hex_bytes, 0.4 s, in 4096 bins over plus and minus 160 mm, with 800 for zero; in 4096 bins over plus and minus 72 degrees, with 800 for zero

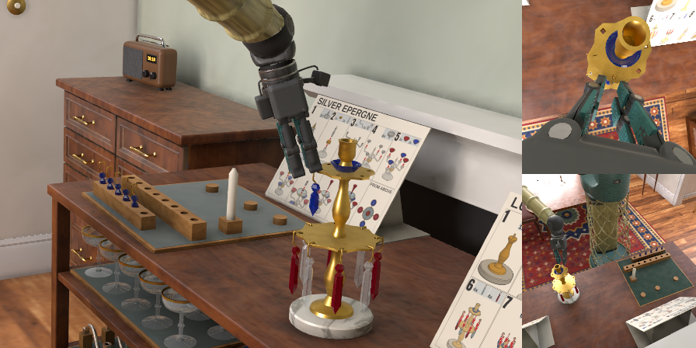R 97 362 1429, 33 94 5, 14 0 -99, 22. Base. Camera 657, 2 26 96, 100 -7 0

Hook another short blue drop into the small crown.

7007A570B8048007FACDB800800800
